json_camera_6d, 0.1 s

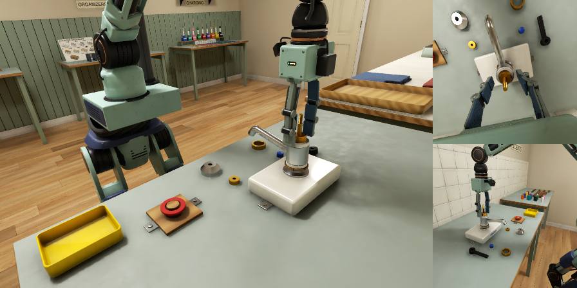R 183 -27 553, 6 89 45, 76 -33 56, 62. Base. Camera 374, -6 -90 -44
{"arm": {"position": [0.183, -0.027, 0.553], "rotation": [-0.650, -0.305, 0.696, 0.757, -0.333, 0.562], "gripper": 0.062}, "base": [0.000, 0.000, 0.000]}

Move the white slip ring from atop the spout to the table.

{"arm": {"position": [0.183, -0.021, 0.556], "rotation": [-0.650, -0.297, 0.700, 0.757, -0.333, 0.561], "gripper": 0.062}, "base": [0.000, 0.000, 0.000]}
